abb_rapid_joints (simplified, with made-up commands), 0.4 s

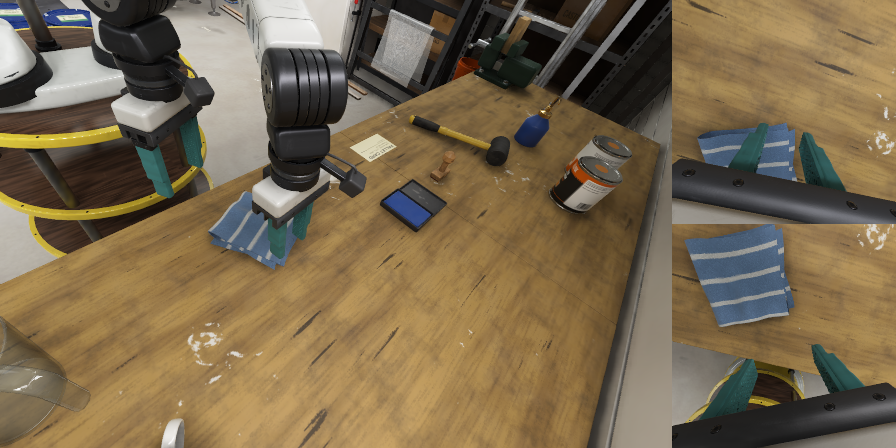R joints -14 31 6 99 -15 53 1, 582 -11 127, 0 0 -100, 46 -89 0, 72. L joints 5 64 36 50 -42 78 -148, 775 61 82, 0 0 -100, 11 -99 0, 42. Camera 993 -156 494, -35 56 -75, 71 68 17
T_ROB_R: MoveAbsJ [-13.9,31.1,5.9,99.5,-14.5,53.4,0.9], v10, fine, tool0;
T_ROB_R: g_MoveTo 71.6;
T_ROB_L: MoveAbsJ [4.7,63.6,36.2,50.0,-42.0,78.1,-148.1], v10, fine, tool0;
T_ROB_L: g_MoveTo 42.2;

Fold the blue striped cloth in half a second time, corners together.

T_ROB_L: MoveAbsJ [5.8,66.7,35.8,54.4,-44.2,71.7,-153.6], v200, fine, tool0;
T_ROB_L: g_MoveTo 29.8;
